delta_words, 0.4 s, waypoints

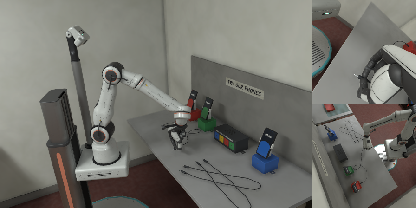R 66 857 1340, 11 99 -12, -30 15 94, 0, tips 25 53 154, 27 77 156, 9 65 89, -15 61 79, -31 59 72. Base. Camera 1697, -3 38 92, 100 7 0

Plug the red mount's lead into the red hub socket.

R right 20 up 8 near 2 tipaway 3 cw 25 tipright 4t503519490i504481489m500500500r500501500l501500500 B500499500
